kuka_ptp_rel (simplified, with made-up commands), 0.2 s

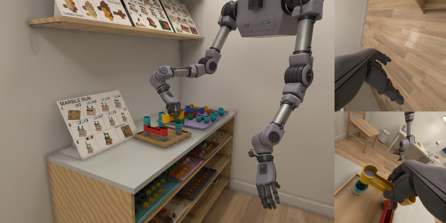R joints 23 2 67 37 -102 -107, 460 -196 889, 0 0 -100, -34 94 0, 22, tips 15 28 124, 22 64 126, 5 65 125, -12 43 56, -28 40 51. L joints 9 9 39 147 37 -152, 323 352 662, -40 37 -84, -91 -28 31, 96, tips 15 12 123, 26 -105 124, 5 -106 125, -16 -106 122, -40 -102 103. Torso joints 636. Base. Camera 1120 863 1224, -49 -84 -24, -86 51 0

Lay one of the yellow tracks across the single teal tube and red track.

R: PTP_REL {A1 3.69, A2 0.56, A3 -9.32, A4 -0.24, A5 2.51, A6 -2.51}
R: GRIP(7.0)
L: PTP_REL {A1 -0.08, A2 0.03, A3 0.08, A4 0.05, A5 0.01, A6 -0.04}
